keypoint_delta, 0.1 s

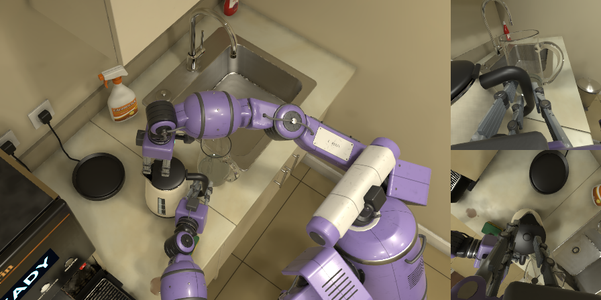R -124 1163 609, -10 99 1, 8 0 100, 38. L 16 1313 608, 27 32 91, 96 -5 -27, 25. Camera 2339, 6 87 49, 100 -7 0

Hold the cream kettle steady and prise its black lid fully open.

R501516506499500498498500498 L502496499472504508520500495
